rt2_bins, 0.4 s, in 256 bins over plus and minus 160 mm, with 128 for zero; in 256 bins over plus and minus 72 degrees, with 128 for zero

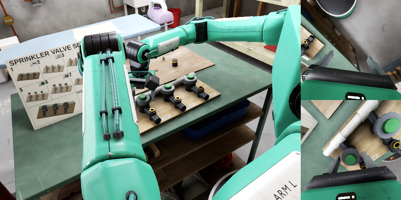R 598 -36 79, 1 0 -100, -95 -32 -1, 71. L 500 287 240, 0 0 -100, 0 100 0, 110. Base. Camera 255 620 629, 34 -72 -61, -93 -37 -8

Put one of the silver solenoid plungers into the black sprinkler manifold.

0 131 114 156 128 128 128 91 128 128 128 128 128 128 0 128 128 128
